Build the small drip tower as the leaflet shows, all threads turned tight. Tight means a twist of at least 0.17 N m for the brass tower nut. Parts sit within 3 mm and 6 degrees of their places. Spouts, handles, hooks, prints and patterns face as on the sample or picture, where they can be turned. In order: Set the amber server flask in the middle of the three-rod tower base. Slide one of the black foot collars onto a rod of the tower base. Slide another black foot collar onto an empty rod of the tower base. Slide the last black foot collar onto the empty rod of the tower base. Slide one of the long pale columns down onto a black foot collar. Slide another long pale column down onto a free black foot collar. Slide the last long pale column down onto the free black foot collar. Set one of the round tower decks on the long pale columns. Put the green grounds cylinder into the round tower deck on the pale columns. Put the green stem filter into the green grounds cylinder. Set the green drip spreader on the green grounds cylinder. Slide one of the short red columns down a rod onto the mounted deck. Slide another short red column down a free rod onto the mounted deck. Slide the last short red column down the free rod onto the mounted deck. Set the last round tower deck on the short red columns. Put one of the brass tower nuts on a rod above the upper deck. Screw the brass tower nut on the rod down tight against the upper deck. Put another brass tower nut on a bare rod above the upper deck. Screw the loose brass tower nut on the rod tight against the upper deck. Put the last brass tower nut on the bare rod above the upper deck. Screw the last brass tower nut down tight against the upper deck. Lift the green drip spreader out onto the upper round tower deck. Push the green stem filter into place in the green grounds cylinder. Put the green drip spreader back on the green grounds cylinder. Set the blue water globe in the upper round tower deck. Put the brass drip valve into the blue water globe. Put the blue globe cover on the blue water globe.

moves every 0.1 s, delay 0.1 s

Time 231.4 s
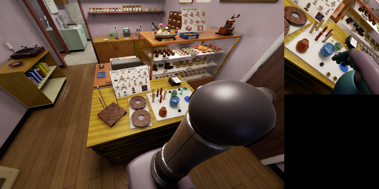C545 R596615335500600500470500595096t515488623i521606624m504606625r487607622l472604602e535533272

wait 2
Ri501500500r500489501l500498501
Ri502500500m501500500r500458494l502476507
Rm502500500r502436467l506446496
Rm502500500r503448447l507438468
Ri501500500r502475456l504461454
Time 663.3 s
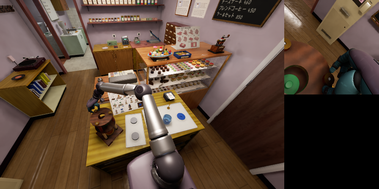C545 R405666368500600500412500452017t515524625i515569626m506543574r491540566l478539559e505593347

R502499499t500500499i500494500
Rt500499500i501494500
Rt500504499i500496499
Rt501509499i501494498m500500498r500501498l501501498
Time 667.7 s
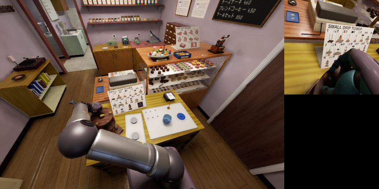C545 R406666369472596509531500595021t515522625i515572625m506543574r490540565l479540558e459571276

R505500499505488520500i500499500
R505500500505488520500
R505500500504488521500
R505501500503488520500
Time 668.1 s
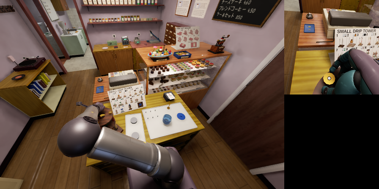C545 R406666369450586508517500599021t515522625i515572625m506543574r490540566l478539559e463566278

R504500500502490518500
R504500500502491515500
R502499499501494510500
R502499499
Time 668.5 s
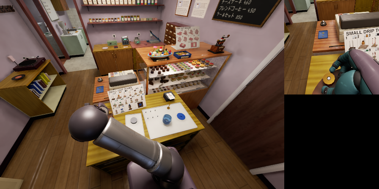C545 R406666369435576504507500600021t516522625i515571625m506543574r490540566l478539559e466564284

hold
hold
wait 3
R502499501
hold
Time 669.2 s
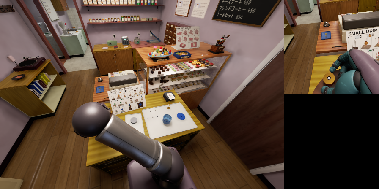C545 R406666369433575503505500600021t516522625i515571625m506543574r490540566l478539559e467563287

hold
hold
R502499499
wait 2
R502499499500503500500
R502499498500505500500
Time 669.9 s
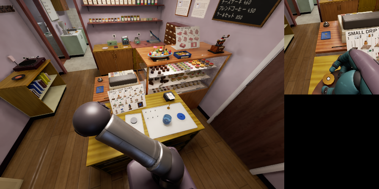C545 R406666369433575503505500600021t516522625i515571625m506543574r490540566l478539559e467563287

R502500497500507500500
R501499497501507500500
hold
hold
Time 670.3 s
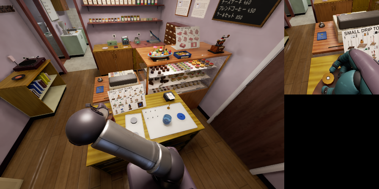C545 R406666369434575508513500599021t516522625i515571625m506543574r490540566l478539559e464565282

hold
R502499499
Rt500506499i500496500
hold
hold
